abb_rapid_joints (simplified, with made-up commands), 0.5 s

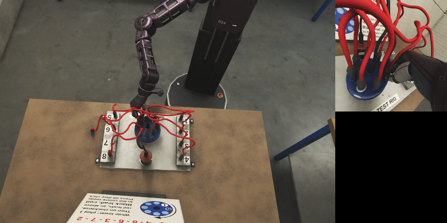R joints 56 49 -66 80 34 -53 84, 629 -282 973, 23 25 -94, 81 -58 4, 13, tips 10 29 105, 19 56 107, 2 53 109, -8 34 55, -18 33 50. Torso joints 781. Base. Camera 1112 -113 2069, -44 -4 -90, -26 96 8
MoveAbsJ [55.6,48.6,-66.3,80.4,34.2,-53.0,83.8], v10, fine, tool0;
g_MoveTo 13.0;
Set_thumb [10.0,28.8,105.4];
Set_index [18.6,55.6,107.0];
Set_middle [1.8,53.3,108.5];
Set_ring [-8.3,34.3,55.3];
Set_little [-17.9,32.9,49.9];
Set_torso [780.5];
Set_base [0.0,0.0,0.0];

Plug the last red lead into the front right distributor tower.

MoveAbsJ [52.7,66.0,-63.0,98.2,40.1,-54.7,83.9], v200, fine, tool0;
g_MoveTo 28.1;
Set_thumb [12.2,19.0,104.4];
Set_index [19.7,59.7,105.5];
Set_middle [5.0,59.2,105.4];
Set_little [-17.7,32.9,49.5];
Set_base [0.0,0.2,0.0];
